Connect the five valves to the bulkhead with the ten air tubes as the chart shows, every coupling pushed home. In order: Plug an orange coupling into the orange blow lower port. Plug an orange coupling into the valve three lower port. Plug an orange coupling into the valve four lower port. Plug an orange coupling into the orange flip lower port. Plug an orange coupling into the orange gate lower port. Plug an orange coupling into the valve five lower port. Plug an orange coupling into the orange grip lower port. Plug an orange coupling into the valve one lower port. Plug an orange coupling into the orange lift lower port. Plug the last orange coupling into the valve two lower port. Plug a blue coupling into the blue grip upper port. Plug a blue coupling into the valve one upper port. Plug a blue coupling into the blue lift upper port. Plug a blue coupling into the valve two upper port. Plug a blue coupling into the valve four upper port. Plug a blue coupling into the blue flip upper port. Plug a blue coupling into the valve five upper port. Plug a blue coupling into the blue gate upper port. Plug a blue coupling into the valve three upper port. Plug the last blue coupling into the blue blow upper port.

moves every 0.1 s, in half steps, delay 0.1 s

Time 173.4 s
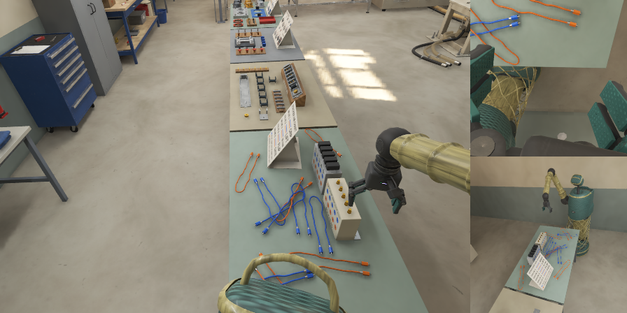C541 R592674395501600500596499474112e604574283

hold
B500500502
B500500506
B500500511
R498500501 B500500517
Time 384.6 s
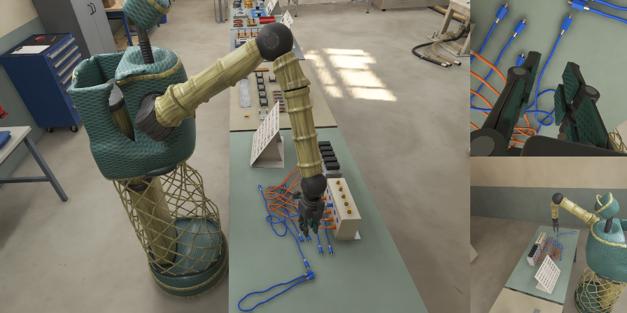C541 R556739418501600493404500473029e525581480

R478512463500526500500e511518487
R487504479498514500500e506510494
R494500494498506500500
hold
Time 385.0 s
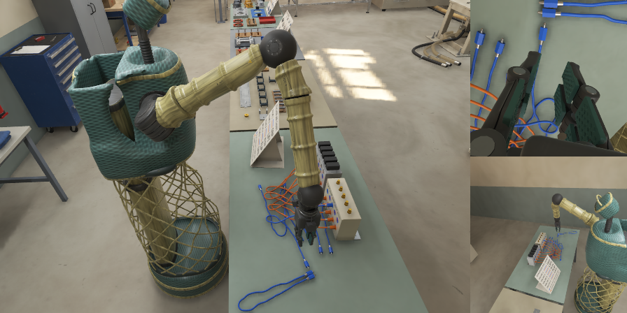C541 R552741413500600493401500487029e527583478

hold
hold
R502512502
R504526502500498500500
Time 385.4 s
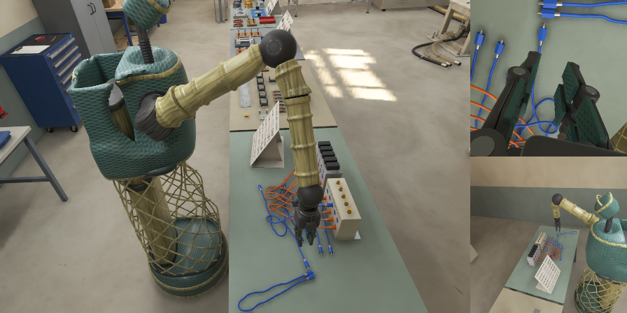C541 R553741413501600493401500487029e527584477

R510548502500496500500
R514568501500494500500
R514582501500494500500
R514584503500494500500e526562465
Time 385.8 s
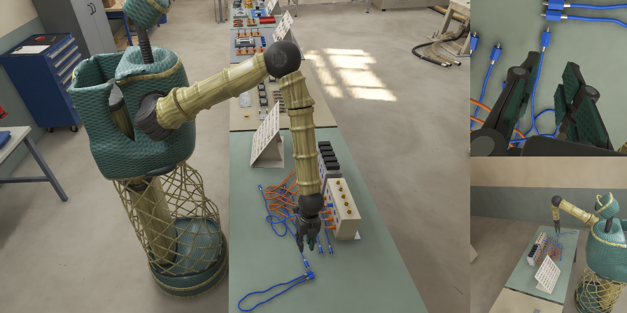C541 R555755413500600493401499483029e532594471

R512580503500494498500e522560465
R506574502500496498500
R502562502
R500548500
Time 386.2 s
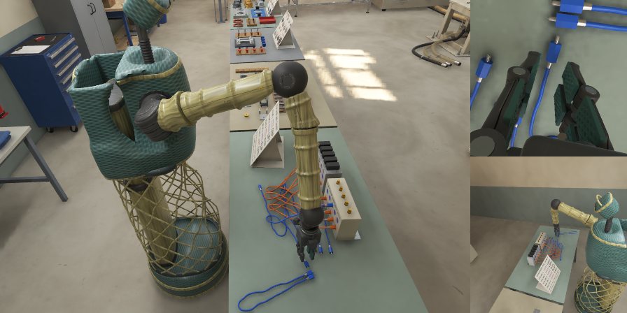C541 R557772414501600493402499480029e536607465

R500532500
R500516502
R500504502
hold
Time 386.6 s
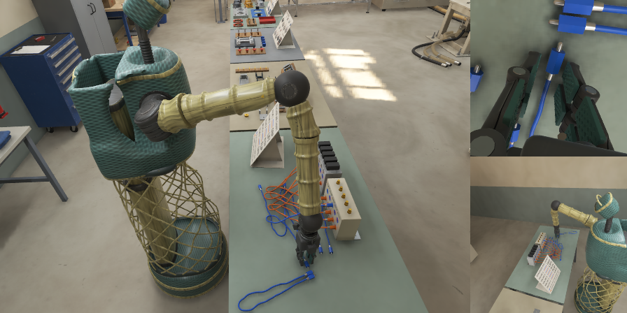C541 R557777414501600493402500480029e537610462

hold
hold
hold
R498500500
hold
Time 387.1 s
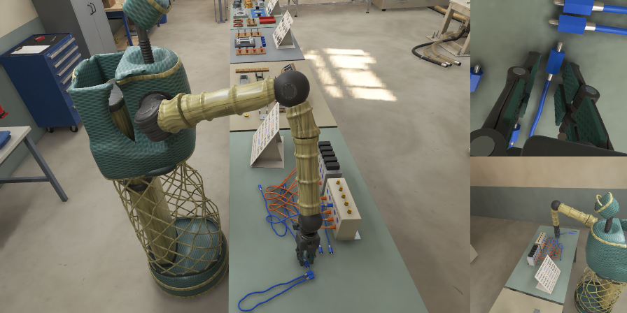C541 R557777413501600493402500480029e537610462

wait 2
R500500500
R500504500
R500506502
R500498500
